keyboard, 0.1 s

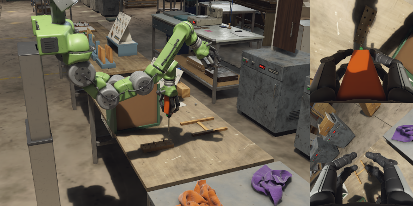R 301 488 1667, 68 69 25, -18 49 -86, 20, tips 19 -18 146, 18 18 147, -18 18 146, -18 -18 147. L 78 776 1753, 1 100 0, -65 0 76, 35, tips 19 24 145, 18 -26 146, -18 -25 146, -18 26 146. Base. Camera 988, 0 39 92, 100 0 0

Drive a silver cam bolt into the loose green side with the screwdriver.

L> r2 x15
